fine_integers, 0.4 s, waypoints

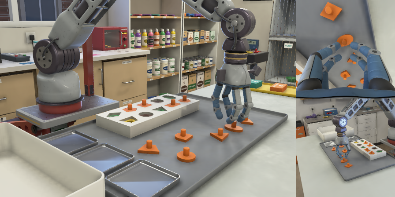R 923 152 52, 0 0 -100, 92 -39 0, 23, tips 18 -20 146, 18 19 146, -18 20 146, -18 -19 146. Base. Camera 1270 -583 318, -64 72 -27, 74 67 1
92282,15153,5190,-26125,-17373,23,2316,1848,-1984,14634,1842,1932,14638,-1842,1951,14617,-1842,-1921,14614,0,0,0

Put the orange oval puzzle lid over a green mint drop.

92011,15211,3166,-26052,-17473,42,2297,1848,-2011,14622,1842,1953,14636,-1842,1960,14612,-1842,-1890,14623,0,12,0
